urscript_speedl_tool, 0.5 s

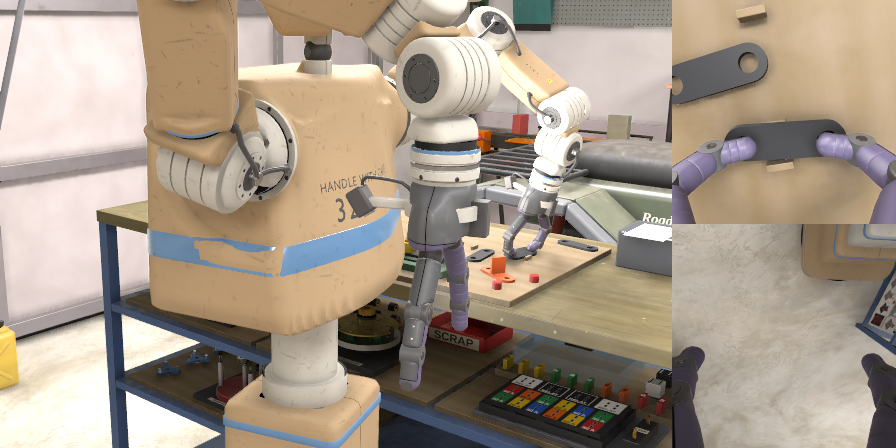R 93 281 707, 0 100 0, 41 0 91, 126, tips 0 -74 146, 0 74 147. L 369 451 1602, -21 96 18, 74 3 68, 44, tips 0 32 131, 0 -28 130. Base. Camera 469, 0 24 97, 100 -1 0

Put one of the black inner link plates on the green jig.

speedl(in_tool([0.000, 0.001, 0.000, 0.00, 0.00, 0.00]), a=5) # right
rq_move(0) # right
set_thumb([0.000, 0.000, 0.000]) # right
set_index([0.000, 0.000, 0.000]) # right
speedl(in_tool([0.043, 0.024, -0.034, -0.03, -0.14, -0.01]), a=5) # left
rq_move(198) # left
set_thumb([0.000, 0.000, 0.000]) # left
set_index([0.000, 0.000, 0.000]) # left
set_base([0.000, 0.000, 0.000])
